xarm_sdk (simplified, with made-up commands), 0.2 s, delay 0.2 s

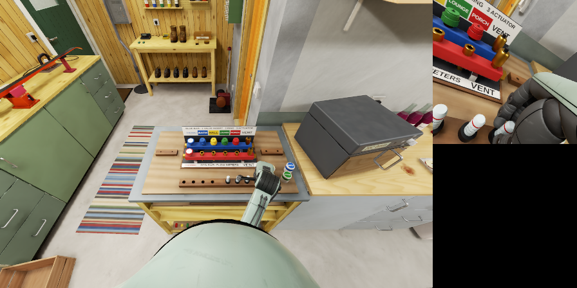R 527 -150 955, 7 -2 -100, 97 -25 7, 8, tips 19 41 148, 30 67 150, 8 69 149, -13 49 77. Base. Head 7 49. Camera 107 9 1680, 65 8 -75, 12 -99 0
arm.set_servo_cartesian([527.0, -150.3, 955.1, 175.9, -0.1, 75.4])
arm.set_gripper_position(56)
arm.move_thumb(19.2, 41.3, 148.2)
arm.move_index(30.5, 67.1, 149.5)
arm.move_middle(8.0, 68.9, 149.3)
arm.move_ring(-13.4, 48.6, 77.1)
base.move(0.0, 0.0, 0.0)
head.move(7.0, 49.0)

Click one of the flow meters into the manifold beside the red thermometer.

arm.set_servo_cartesian([527.0, -150.3, 960.1, 175.9, -0.1, 75.4])
arm.set_gripper_position(0)
arm.move_thumb(20.3, 46.9, 146.5)
arm.move_index(29.9, 64.8, 148.5)
arm.move_middle(8.0, 66.1, 148.5)
arm.move_ring(-13.4, 48.6, 73.1)
head.move(6.9, 49.0)
